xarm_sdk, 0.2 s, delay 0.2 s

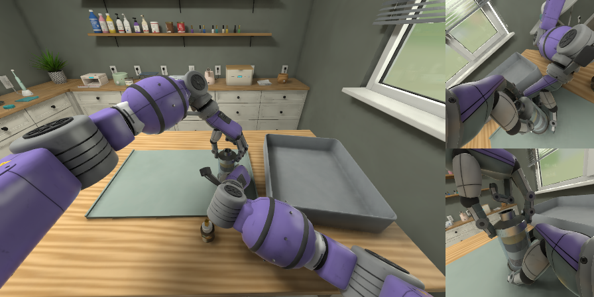R 589 -4 29, 65 40 -65, 59 -80 10, 56, tips 17 10 124, 23 77 126, 7 86 125, -10 43 56. L 589 -10 118, 1 -1 -100, 24 97 -1, 49, tips 22 -14 124, 23 -79 125, 6 -77 125, -10 -43 56. Base. Head 1 35. Camera 178 1 435, 82 1 -58, 1 -100 0
right.set_servo_cartesian([588.6, -4.5, 29.3, 171.0, -48.6, 43.3])
right.set_gripper_position(497)
right.move_thumb(16.7, 10.4, 124.2)
right.move_index(23.0, 76.6, 125.5)
right.move_middle(7.2, 86.5, 125.4)
right.move_ring(-10.2, 43.0, 55.7)
left.set_servo_cartesian([588.9, -10.0, 118.1, -179.5, 0.5, 166.1])
left.set_gripper_position(434)
left.move_thumb(22.1, -13.8, 124.2)
left.move_index(23.3, -79.0, 125.3)
left.move_middle(5.6, -76.8, 124.9)
left.move_ring(-9.9, -43.2, 56.1)
base.move(0.0, 0.0, 0.0)
head.move(0.7, 35.5)

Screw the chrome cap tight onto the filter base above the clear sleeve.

right.set_servo_cartesian([589.6, -4.5, 29.2, 171.0, -48.6, 43.3])
right.set_gripper_position(364)
right.move_thumb(14.1, 38.4, 119.2)
right.move_index(21.8, 63.8, 123.5)
right.move_middle(7.3, 72.0, 123.3)
right.move_ring(-10.1, 42.1, 56.3)
left.set_servo_cartesian([589.8, -10.1, 117.1, -179.4, 0.2, 164.0])
left.set_gripper_position(303)
left.move_thumb(12.0, -46.8, 116.2)
left.move_index(22.3, -59.2, 121.5)
left.move_middle(6.2, -60.4, 120.2)
left.move_ring(-9.9, -43.3, 56.1)
head.move(0.7, 35.4)
